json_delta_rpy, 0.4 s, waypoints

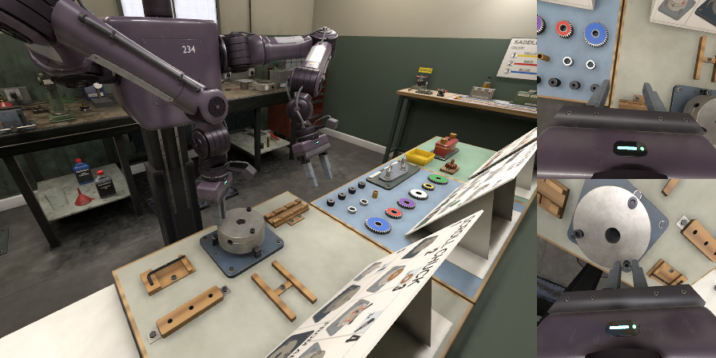R 375 -43 960, 1 0 -100, 64 -77 0, 19. L 452 256 1003, 47 3 -88, 7 -100 0, 60. Base. Camera 859 -283 1375, -67 55 -49, 63 77 1

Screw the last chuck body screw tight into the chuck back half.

{"right": {"position": {"x": 0.0, "y": -0.3, "z": -0.2}, "rotation": {"roll": -0.1, "pitch": 0.1, "yaw": 51.2}}, "left": {"position": {"x": 0.1, "y": -0.1, "z": -0.1}}, "base": {"forward": -0.1, "left": 0.0, "turn_left": 0.0}}
